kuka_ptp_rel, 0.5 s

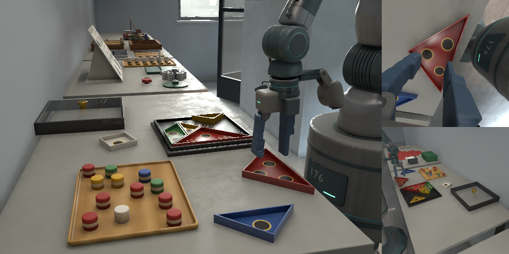R joints -4 10 142 1 31 -78, 339 26 62, -5 1 -100, -99 15 5, 52. Torso joints 106. Base. Camera 854 653 394, -38 -86 -33, -91 41 0

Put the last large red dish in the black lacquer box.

PTP_REL {A1 0.11, A2 3.24, A3 0.80, A4 0.16, A5 -4.03, A6 -0.29}
